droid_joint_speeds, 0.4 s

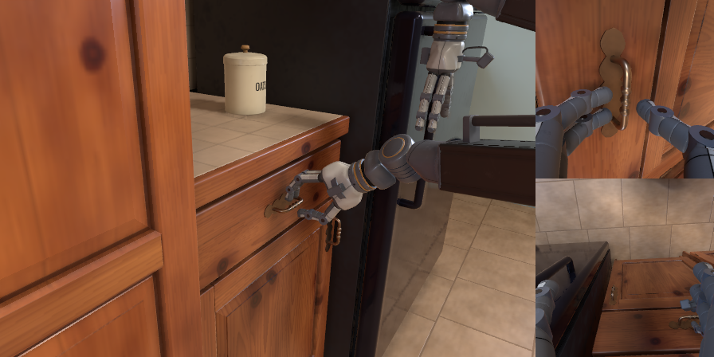R joints 14 104 160 0 -104 -104, 597 -305 236, 0 0 -100, 0 100 0, 126, tips 0 -75 146, 12 74 147, -12 74 147. L joints -28 77 212 -44 -33 56, 798 -115 59, 82 0 -57, -57 -1 -82, 23, tips 0 20 144, 12 -20 146, -12 -20 146. Torso joints 554. Camera 408 579 426, 52 -77 -37, -82 -57 2

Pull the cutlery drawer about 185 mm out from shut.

[0.00, 0.00, 0.000, 0.00, 0.00, 0.00, 0.00, 0.000, 0.000, 0.000, 0.000, 0.000, 0.000, 0.000, 0.000, 0.000, 0.01, -0.02, 0.026, -0.01, 0.02, 0.01, 0.83, 0.000, 0.005, 0.003, 0.000, -0.003, 0.002, 0.000, -0.003, 0.002, 0.000]
